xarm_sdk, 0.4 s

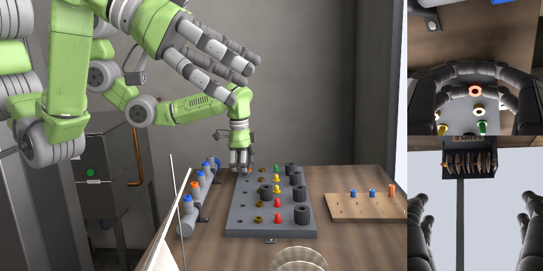R 568 -362 367, 82 0 -57, 0 100 0, 126, tips 18 -74 147, 18 74 147, -18 74 147, -18 -74 147. L 490 223 -3, 0 0 -100, 17 99 0, 0, tips 18 8 130, 18 -4 131, -18 -15 130, -18 16 130. Base. Camera 613 -794 409, -22 94 -26, 97 20 -10
right.set_servo_cartesian([567.6, -361.9, 367.4, -179.8, 55.0, -179.9])
right.set_gripper_position(850)
right.move_thumb(18.4, -73.8, 146.7)
right.move_index(18.4, 73.7, 146.7)
right.move_middle(-18.4, 73.7, 146.7)
right.move_ring(-18.4, -73.7, 146.7)
left.set_servo_cartesian([490.4, 223.0, -3.3, -179.9, 0.0, 170.3])
left.set_gripper_position(0)
left.move_thumb(18.4, 7.9, 130.3)
left.move_index(18.4, -4.2, 130.8)
left.move_middle(-18.4, -15.3, 129.9)
left.move_ring(-18.4, 16.1, 129.8)
base.move(0.0, 0.0, 0.0)

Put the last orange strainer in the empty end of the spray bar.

right.set_servo_cartesian([567.7, -362.0, 367.4, -179.8, 55.0, -179.9])
right.move_index(18.4, 73.6, 146.7)
right.move_middle(-18.4, 73.6, 146.7)
left.set_servo_cartesian([490.7, 223.9, -0.3, -179.9, 0.0, 170.3])
left.move_thumb(18.4, 4.0, 127.0)
left.move_index(18.4, 4.2, 125.4)
left.move_middle(-18.4, -8.1, 126.2)
left.move_ring(-18.4, 8.9, 126.2)
